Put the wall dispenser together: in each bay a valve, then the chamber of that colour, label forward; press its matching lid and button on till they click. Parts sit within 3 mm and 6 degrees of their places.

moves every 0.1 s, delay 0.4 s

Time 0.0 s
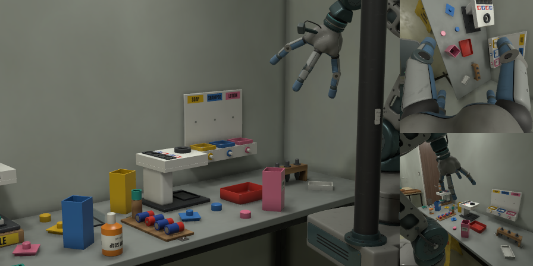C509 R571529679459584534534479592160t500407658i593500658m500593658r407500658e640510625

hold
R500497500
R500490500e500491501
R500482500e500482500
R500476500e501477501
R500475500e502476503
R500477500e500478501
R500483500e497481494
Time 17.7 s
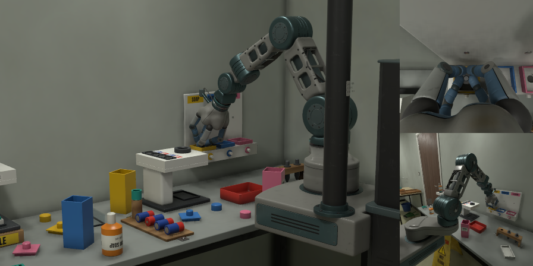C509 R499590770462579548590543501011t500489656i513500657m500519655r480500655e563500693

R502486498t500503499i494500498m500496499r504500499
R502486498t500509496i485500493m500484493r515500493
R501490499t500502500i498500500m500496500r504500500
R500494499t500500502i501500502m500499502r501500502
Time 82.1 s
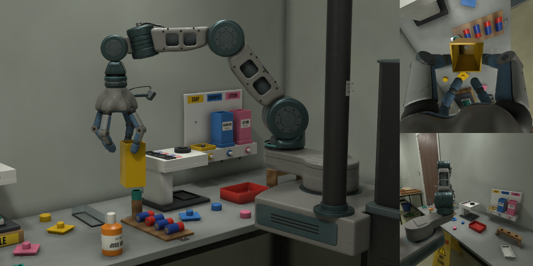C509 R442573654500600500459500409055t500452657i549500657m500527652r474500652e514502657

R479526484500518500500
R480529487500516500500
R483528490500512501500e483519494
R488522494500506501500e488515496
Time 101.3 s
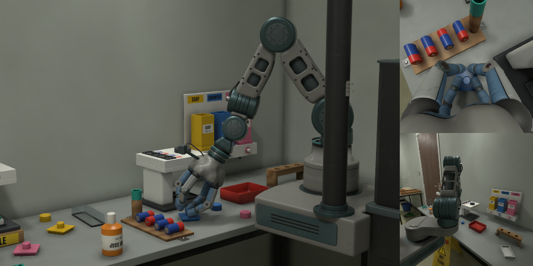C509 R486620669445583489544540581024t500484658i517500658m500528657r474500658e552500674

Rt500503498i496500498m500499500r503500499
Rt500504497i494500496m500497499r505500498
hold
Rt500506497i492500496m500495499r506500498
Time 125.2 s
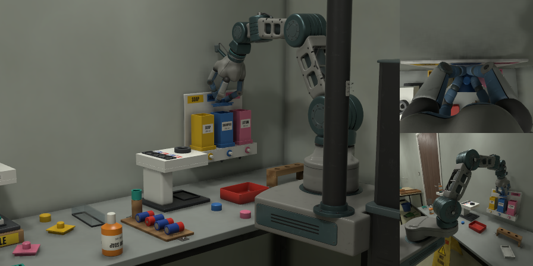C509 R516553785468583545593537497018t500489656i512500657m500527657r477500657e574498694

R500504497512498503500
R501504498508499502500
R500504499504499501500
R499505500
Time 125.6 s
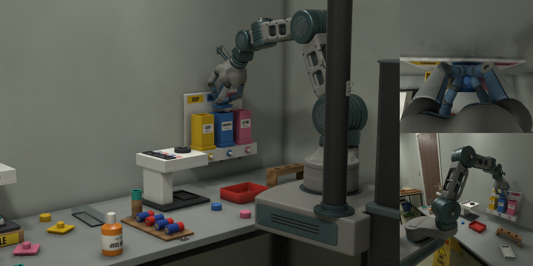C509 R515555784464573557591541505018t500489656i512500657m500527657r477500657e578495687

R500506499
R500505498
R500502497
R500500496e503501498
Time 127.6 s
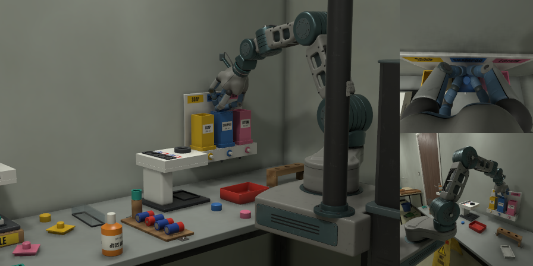C509 R515560784459573554589546505017t500489656i512500657m500525656r478500657e580497690

R499511501
R499504501t500501500
R499502500t500494501i504500500m500500501r501500500
R500500500t500482502i517500501m500504501r495500501
R500500500t500476501i524500501m500506501r491500501
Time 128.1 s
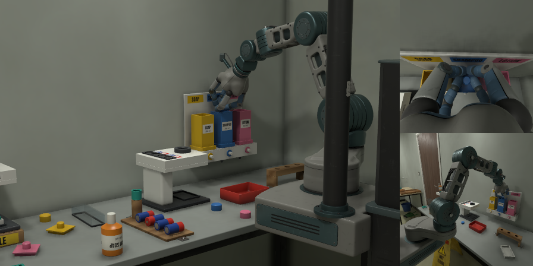C509 R515561784459572555589546506016t500489656i512500657m500525656r478500656e580497690

R500499499m500506501r491500501
R501498498i512500500m500507501r490500501
R501497498t500493501i507500501m500507502r491500502
R503496495t500496501r491500501
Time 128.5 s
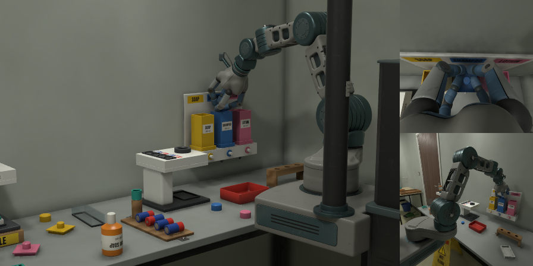C509 R515560784460574554589545505020t500486657i514500657m500525656r477500657e579497690

R505496493t500502499i495500498m500493498r505500498
R504497495t500512495i482500493m500479492r520500492
Rt500519492i472500487m500470486r531500486
Rt500499501i501500501m500501500r499500501
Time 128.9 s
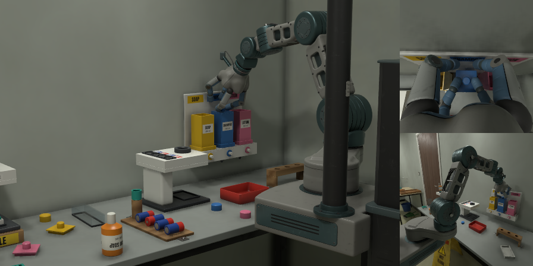C509 R516559783460574554589545505046t500467657i533500657m500531657r470500657e580496689

Rt500491505i513500506m500516506r484500507
hold
R501498499t500496502m500511504
R502495498r496500501
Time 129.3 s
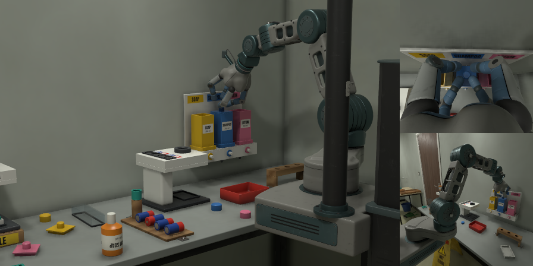C509 R518558781459574554589545505020t500476653i519500651m500515651r484500651e582495687

R503489493
R503482486
R497479475t500498500i502500500m500503500r498500500
R488481462
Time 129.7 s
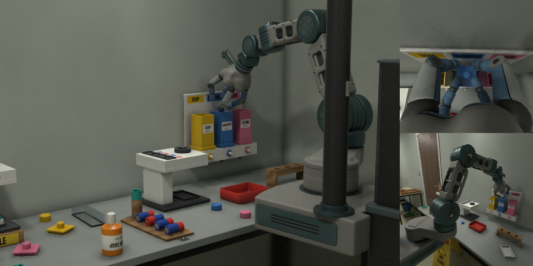C509 R518558781459574554589545505043t500468657i531500657m500530657r470500657e582495687

R479487453m500502500
R475493450499499500500
R473497451499497499500
R472499451499496498500
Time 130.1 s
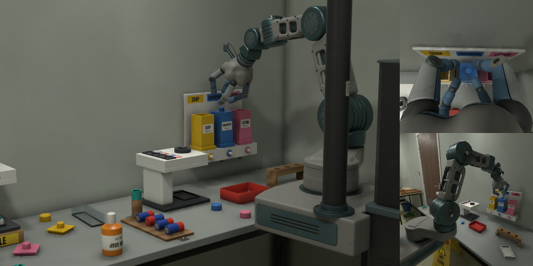C509 R519552777459574554589545505045t500468657i532500657m500531657r468500658e584493681

R471501451499494498500
R470503452498493498500
R470504453498492498500
R469506453498491498500
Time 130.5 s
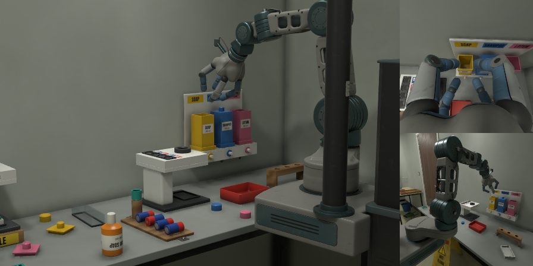C509 R509547755458574553589545506049t500466658i533500657m500534657r467500658e587490670

R469506453498491498500
R469507454498492498500
R468508455498492499500
R467509455499491499500
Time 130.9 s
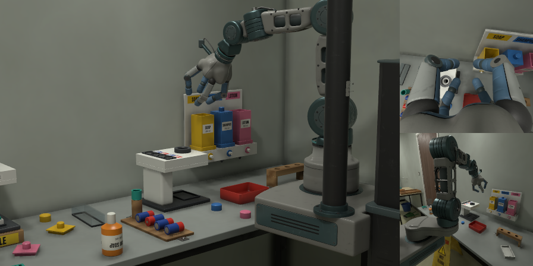C509 R496548734455576547589543514049t500466658i534500657m500534657r467500658e586489666

R467510455499491499500
R467511455499491499500
R468512455499491499500
R468512456499491499500
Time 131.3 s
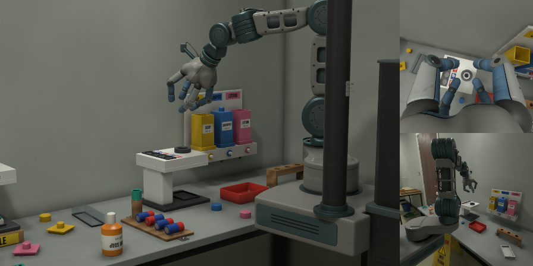C509 R483551714452578540588542524049t500466658i534500657m500534657r467500658e582489666

R467512457499491499500
R466513457499491500500
R466514457499491500500e469506493
R466514457499491500500e469507492
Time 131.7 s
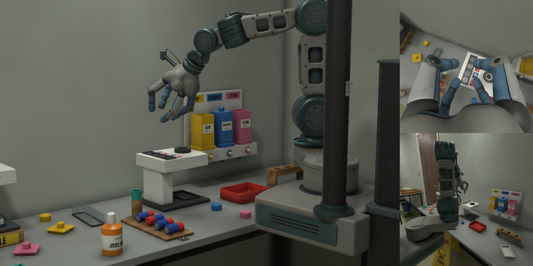C509 R470556695448579533584540535049t500466658i534500657m500534657r467500658e572489666

R467514458499491500500e467507490
R466515458499491500500e467507489
R466517459499491501500e467509488
R466517459499491501500e467511487
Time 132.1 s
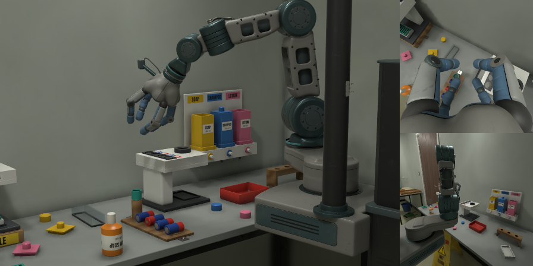C509 R455561676446580525580540545049t500466658i534500657m500534657r467500658e559490664

R465517460499491501500
R465518460499491501500
R465518460499491501500
R466518460500491502500
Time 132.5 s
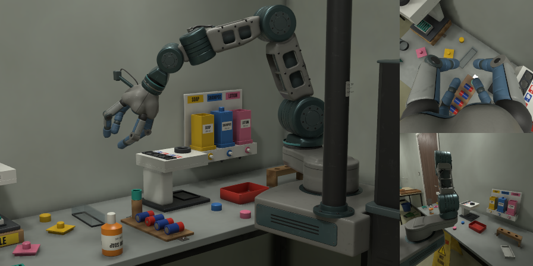C509 R441568657443581517573540555049t500466658i534500657m500534657r466500658e545494658

R466519461500491502500
R466521461499491502500
R466522462499492502500
R466523463500493502500
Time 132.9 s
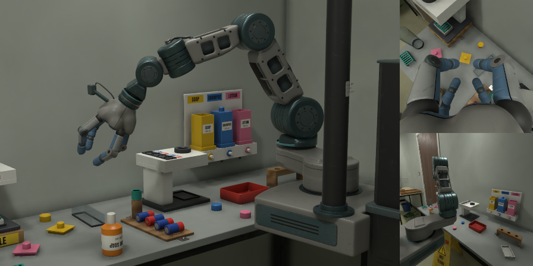C509 R426576640441581508566541563049t500466658i534500657m500534657r466500658e530499651

R468524464500494502500
R473526468500496501500
R479524475e479523483
R487519482
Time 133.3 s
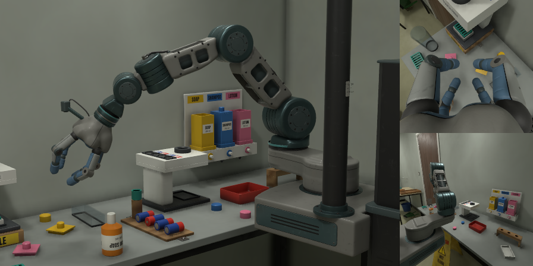C509 R412585623439580500556543571049t500466658i534500657m500534657r466500658e515507643

R493512490
R497506496
R499503499
hold
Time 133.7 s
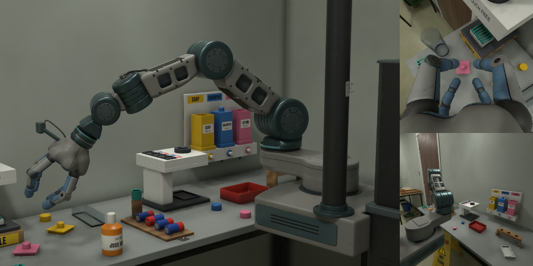C509 R400595608439579497552543574049t500466658i534500657m500534657r466500658e503517634

hold
hold
R497502501
R493505501
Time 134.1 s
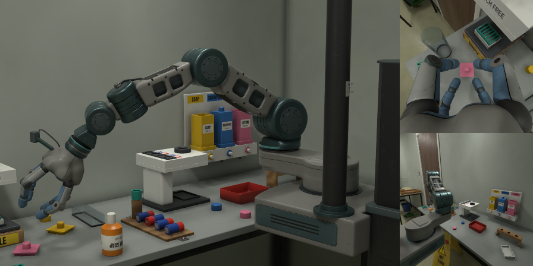C509 R398599605439579497552543574049t500466658i534500657m500534657r466500658e500520631

R487511500500499500500
R483516499
R484520499
R488522500
R492521501
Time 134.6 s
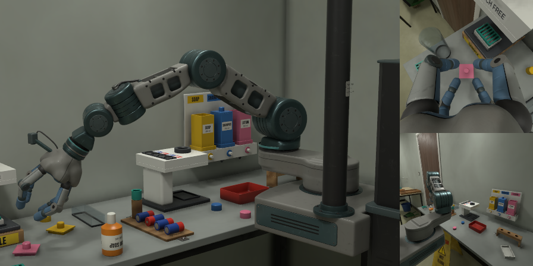C509 R397600606439579497552543574049t500466658i534500657m500534657r466500658e499521631

R495519500
R497517500
R498515500
R499513500
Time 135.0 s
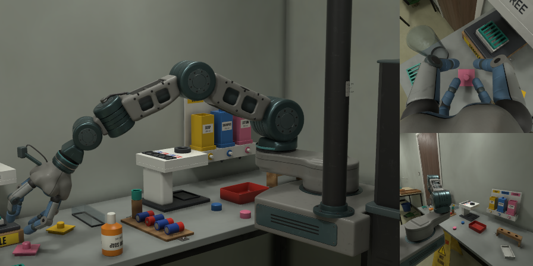C509 R391608605439579496551543574049t500466658i534500657m500534657r466500658e493527629

R500512500499499500500t500505500i496500500m500495500r505500500
R500508500
R500504501t500505500i496500500m500495500r505500500
R500502500t500505500i496500500m500495500r505500500
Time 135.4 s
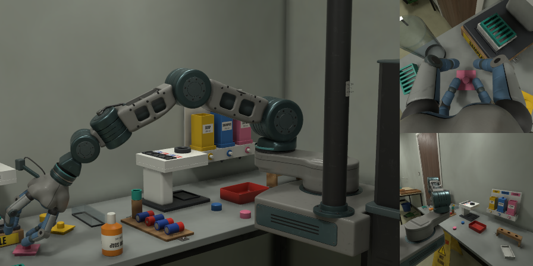C509 R389616605439579496551543574049t500466658i534500657m500534657r466500658e490532628

Rt500505500i496500500m500495500r505500500
Rt500505500i496500500m500495500r505500500
Rt500505500i496500500m500500501r501500500
Rt500505500i496500501m500501500
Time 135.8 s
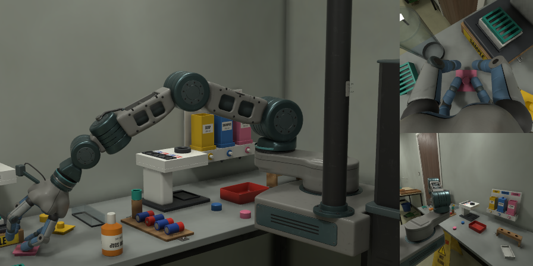C509 R389619605439579495550544574038t500471658i530500657m500529657r471500658e489534628

Rt500505500i496500501
Rt500505500i495500500r500500499
Rt500505500i494500500
Rt500505500i494500500
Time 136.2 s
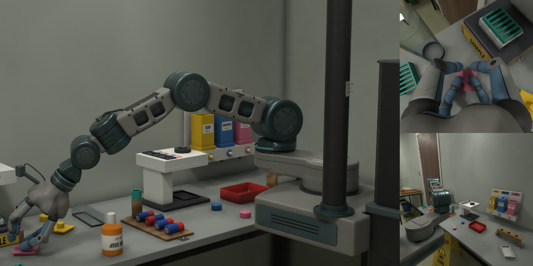C509 R389619605439579495550544574029t500478658i525500657m500526658r474500658e489534628

Rt500505500i494500500
Rt500505500i494500500
Rt500506500i494500500
Rt500506500i494500500
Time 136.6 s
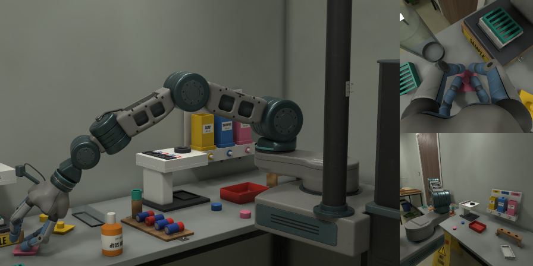C509 R389619605439579495550544574023t500484658i519500658m500526658r473500657e489534628

Ri494500499
Rt500502499m500499500
Rt500505497i493500496m500495498r505500498
hold
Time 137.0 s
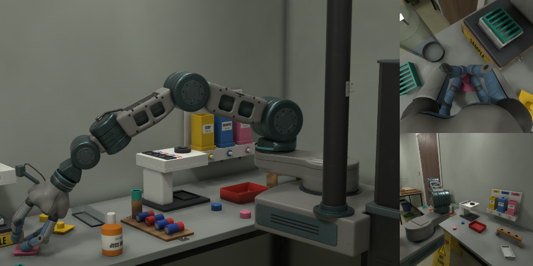C509 R389619605439579495550544574018t500489658i513500658m500526658r473500657e489534628

Ri493500496m500495498
R500499500r504500499
R501496499501501500500i494500497
R502491501t500504498
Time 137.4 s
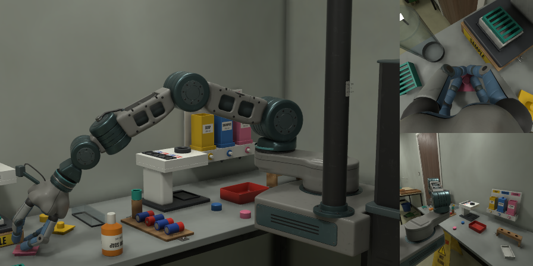C509 R389619605439579495550544574015t500491658i512500659m500525657r474500657e489534628

R507484507
R513477518500501500500
R522474530500502500500t500503498
R528474537500502499500i495500497
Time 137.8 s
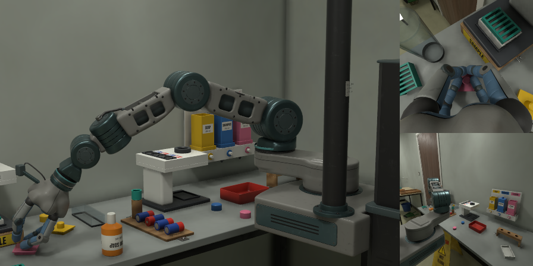C509 R389618605439579496551543574014t500492658i512500658m500525657r475500657e489534628

R531475541500503499500
R531476542500505499500t500503498e533476527
R532477542501506498500i495500497
R532477543501507498500
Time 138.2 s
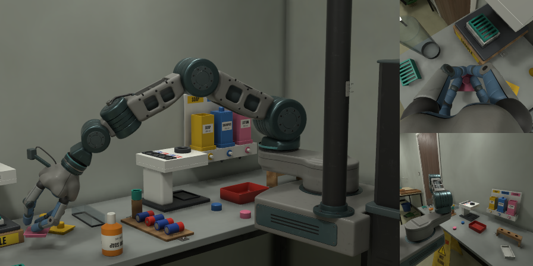C509 R396609614438579497552543574014t500492658i512500658m500525657r475500657e495526633

R532478543501507498500i496500497
R532478543501508499500
R532478543501508499500
R532479542501508498500t500502499
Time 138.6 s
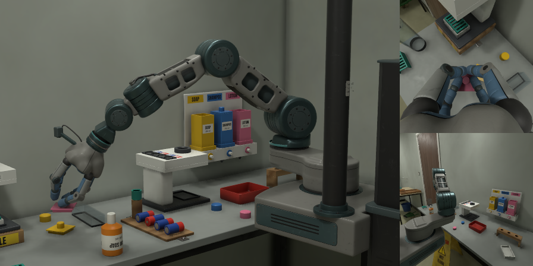C509 R409599632439579502558542570014t500491657i512500658m500525657r475500657e508515645

R533480543501508498500i496500498
R533480543501508499500
R533480544501508499500
R532481543501508499500
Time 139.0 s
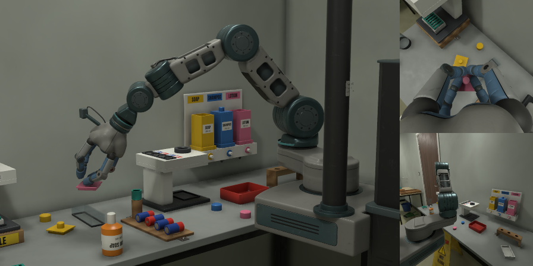C509 R420591648440580509564541564014t500492657i512500657m500525657r475500657e522505653

R532482543501508499500
R533481543502507499500i497500498
R534481543502507499500t500501499
R533482543501508500500
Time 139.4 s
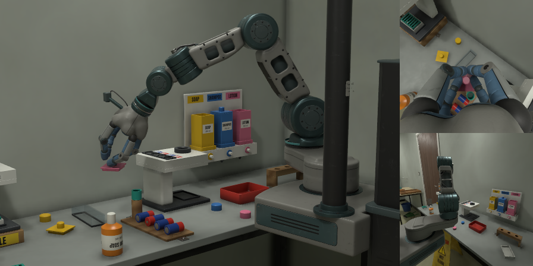C509 R436581669443580518573539556014t500491657i513500657m500525657r475500657e536498660

R533483543501508500500
R533483543501508500500
R533483543501508500500
R533484543502508500500
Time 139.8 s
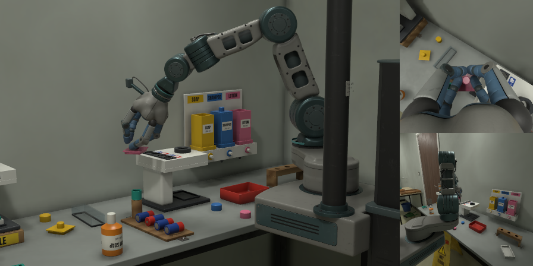C509 R450573688446580525579538549015t500491657i513500657m500525657r475500657e550494666

R533484543502508500500t500501499
R534484543502508500500
R534484543501507501500
R534485544501507501500
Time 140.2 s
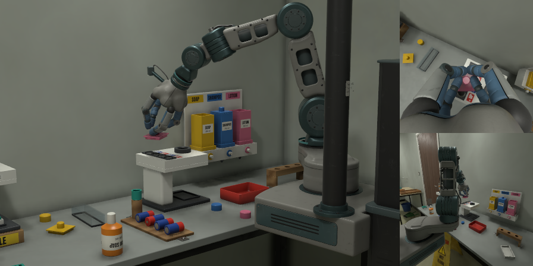C509 R464566707449579532584538540015t500491657i513500657m500525657r475500657e562491669

R534485544502508501500
R534485543502508501500
R534486543502508501500i497500498e514502506
R535486544502508501500
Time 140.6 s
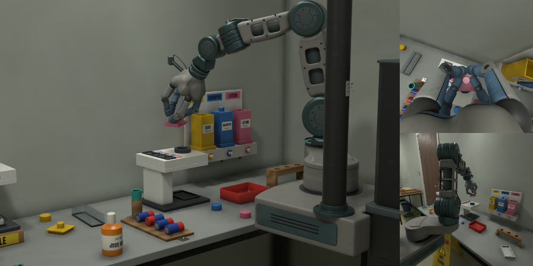C509 R478559725452578540587538531015t500491657i513500657m500525657r475500657e572490670

R535488544502507501500
R534488543502507501500
R534489544502507502500
R535489544502507502500t500501499
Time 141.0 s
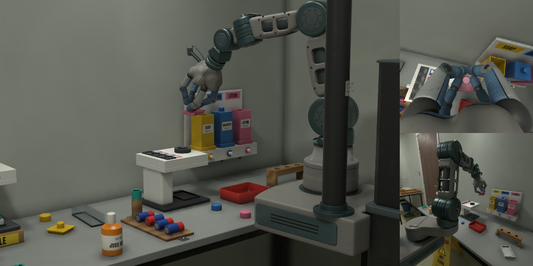C509 R493553744456576547590539522015t500491657i513500657m500525657r475500657e578490672

R536492544502507502500
R535494544502506501500i498500499
R536496544502505501500
R535500543
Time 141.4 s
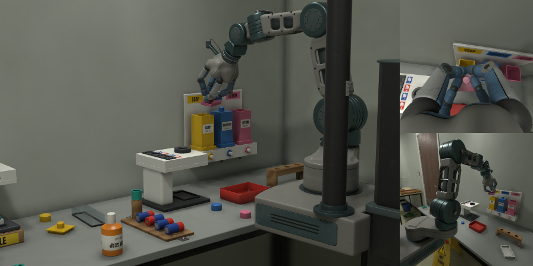C509 R507548763459574553591540514015t500491657i513500657m500525657r475500657e582491675

R532507540501502501500
R527512535
R518513525
R510511515
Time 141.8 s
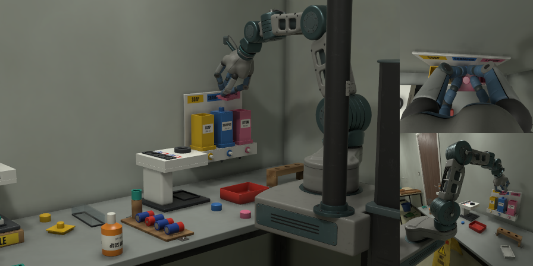C509 R522546782462572558591541507015t500491656i513500657m500525657r475500657e584492682

R505507507
R502503503
hold
hold
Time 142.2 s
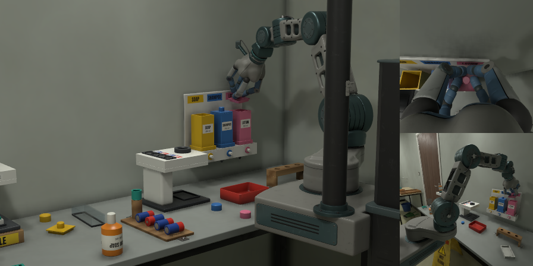C509 R532551795463572558591542507015t500491656i513500657m500525657r475500657e585496691

hold
hold
hold
hold
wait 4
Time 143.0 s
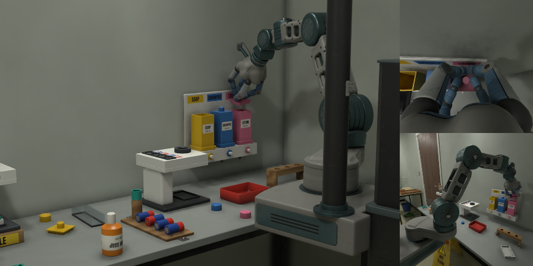C509 R533552797463572559591542507015t500491656i513500657m500525657r475500657e585497693

hold
R499504500501499499500e502503500
R499507501503498498500
R500510501
R500511501501500499500
R499510500
R499507500
R500504498
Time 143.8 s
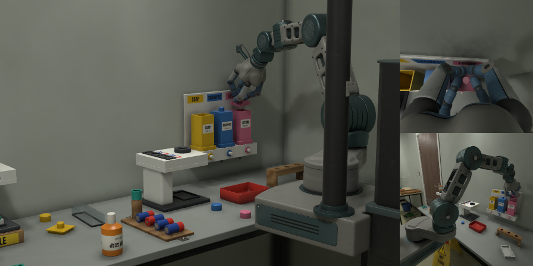C509 R533553797463571559591540509015t500491656i513500657m500525657r475500657e586498693

R500502497
R500500496
R499500496
R499501498496500500500
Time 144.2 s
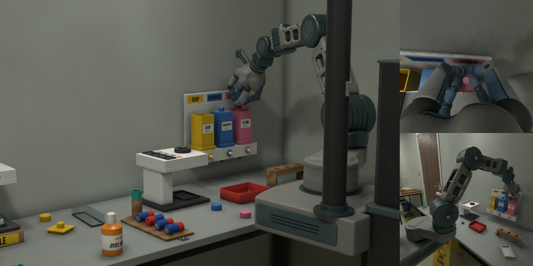C509 R532558797463571560591540509015t500491656i513500657m500525657r475500657e585498693

R500502501492500501500
R501503503491500501500
R501503504492500501500
R500502504493499501500
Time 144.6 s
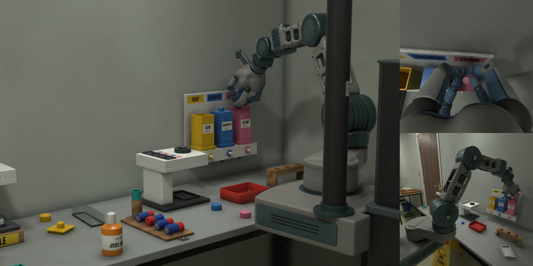C509 R532558796463571560591540509015t500491656i513500657m500525657r475500657e586498692

R500503505495500501500
R502505505497500500500
R501507503498500500500
R501510502
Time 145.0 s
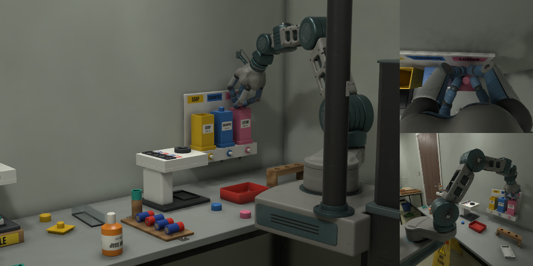C509 R532559796462578551591542504015t500491656i513500657m500525657r475500657e585500697

R501513502m500496499r503500499
R501516501
R501518501
hold
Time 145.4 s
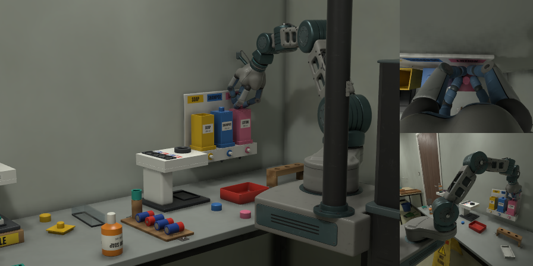C509 R533560798462579547591542502015t500491656i513500657m500524657r476500656e584502701

hold
hold
R501510502
R501504502
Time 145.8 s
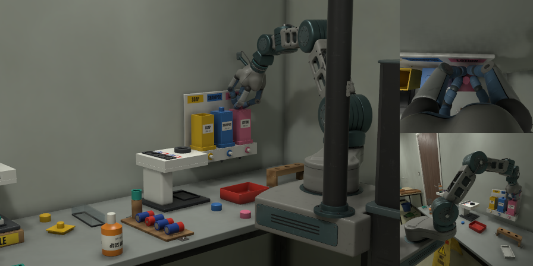C509 R533561798461579548590543503014t500491656i513500657m500524656r477500656e584502701

R501501501t500494501i504500500m500499500r500500501
R501499501t500482502i516500501m500504501r495500501
R500499500t500475501i523500501m500507501r493500501
R501499500m500507501r493500501
R502497499m500507501r493500501
R502496498m500507501r493500501
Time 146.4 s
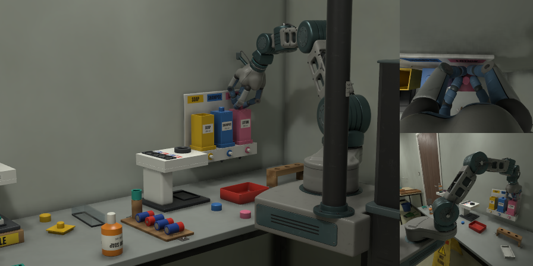C509 R533561798462580547591542502014t500490656i513500657m500524656r476500656e584502701

R503496496m500506501r493500501
R504495494t500502499i497500499m500495498r505500499
R504497495t500511496i483500494m500482493r518500493
Rt500518493i472500488m500472487r529500487
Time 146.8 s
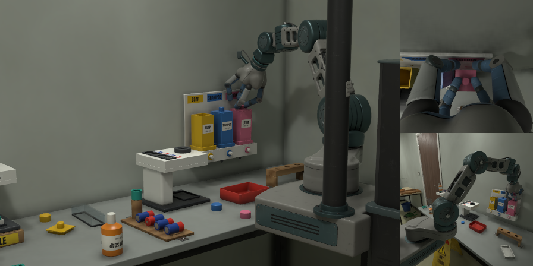C509 R534559798462580547591542502042t500468657i531500656m500529657r471500657e584502701

Rt500499500i499500500m500499500r501500500
Rt500492504i512500505m500514506r486500506
hold
R500498499
